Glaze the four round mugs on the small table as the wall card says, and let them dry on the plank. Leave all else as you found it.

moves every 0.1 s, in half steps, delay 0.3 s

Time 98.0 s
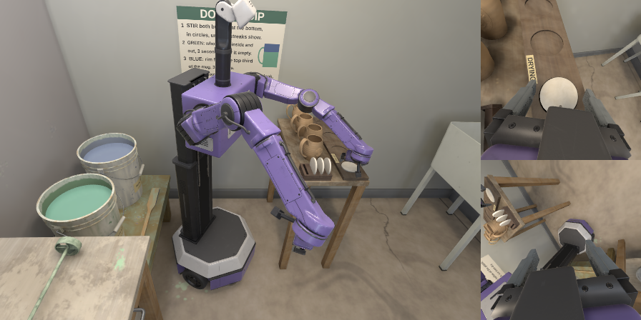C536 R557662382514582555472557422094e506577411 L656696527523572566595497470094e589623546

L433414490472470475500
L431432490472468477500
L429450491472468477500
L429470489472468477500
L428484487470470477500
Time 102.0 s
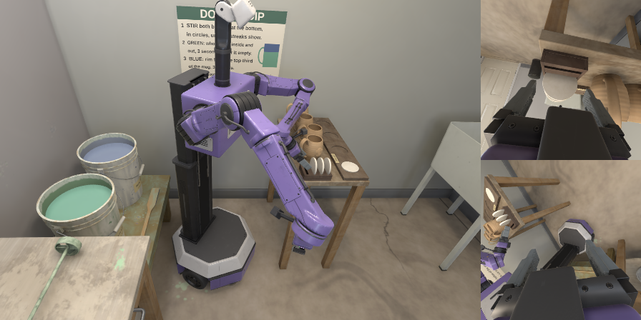C536 R557662382514582555472557422094e506577411 L594692512571570504495500600094e591626581

L516516503
hold
hold
hold
L500498500500500500460
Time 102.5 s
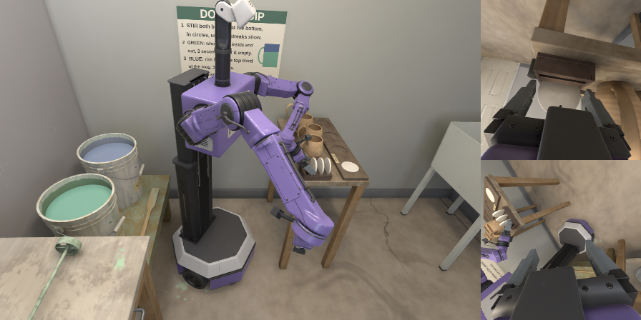C536 R557662382514582555472556422094e506577411 L601699513572570504495500600094e590630583

L500500500500500500460
L500500500500500500460
L500500500500500500490
L500500500500500500490
L500500500500500500490
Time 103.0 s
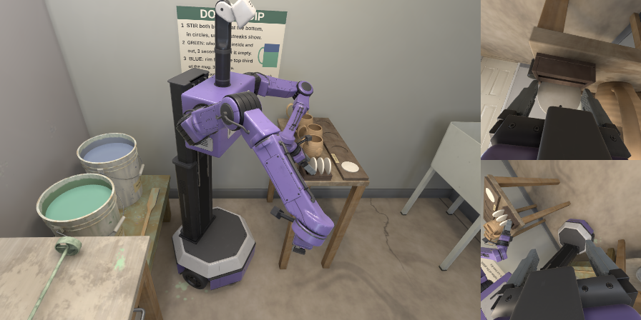C536 R557662382514582555472556422094e506577411 L601699513572570504495500600086e590630584

hold
hold
hold
hold
L498464498
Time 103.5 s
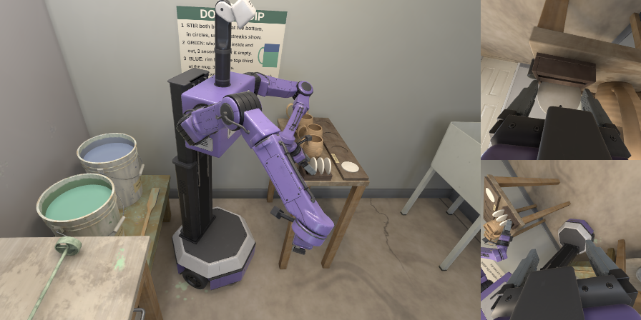C536 R557662382514582555472556422094e506577411 L601699513572570504495500600086e590630584

L498430500502502502500e501468516
L498402504507508509500
L499398510514514517500
L499396516520518522500
L500398520523522526500
